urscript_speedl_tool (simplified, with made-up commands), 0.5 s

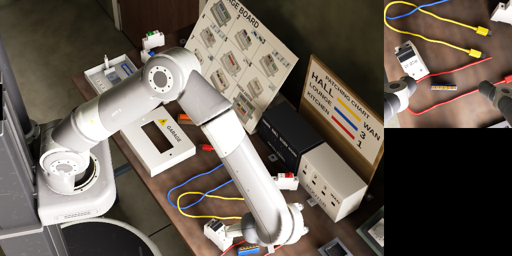R 164 1381 754, -9 88 46, 98 0 19, 83, tips 0 -54 176, 30 125 157, 0 52 178, -30 125 157. Camera 1521, 0 79 62, 100 0 0

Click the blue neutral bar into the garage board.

speedl(in_tool([-0.046, -0.005, 0.073, 0.01, -0.01, -0.02]), a=5)
rq_move(116)
set_thumb([0.000, 0.000, 0.000])
set_index([0.000, 0.000, 0.000])
set_middle([0.000, 0.000, 0.000])
set_ring([0.000, 0.000, 0.000])
